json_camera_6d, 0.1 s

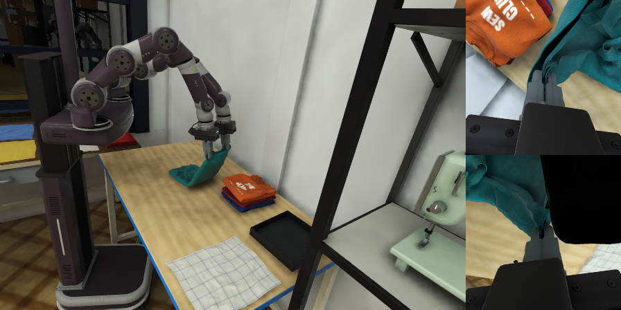R -106 -2 1180, 4 92 39, 93 11 -35, 4. L -32 -39 1273, 6 92 40, -93 -9 35, 6. Base. Camera 711, 11 -91 -41
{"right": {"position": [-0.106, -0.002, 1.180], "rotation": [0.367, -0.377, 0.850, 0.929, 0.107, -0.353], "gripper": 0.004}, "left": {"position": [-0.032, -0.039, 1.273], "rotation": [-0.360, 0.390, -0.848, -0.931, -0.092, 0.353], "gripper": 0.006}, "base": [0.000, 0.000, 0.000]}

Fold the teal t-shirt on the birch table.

{"right": {"position": [-0.122, -0.008, 1.194], "rotation": [0.366, -0.372, 0.853, 0.930, 0.102, -0.354], "gripper": 0.003}, "left": {"position": [-0.046, -0.045, 1.285], "rotation": [-0.367, 0.376, -0.851, -0.929, -0.095, 0.359], "gripper": 0.007}, "base": [0.000, 0.000, 0.000]}
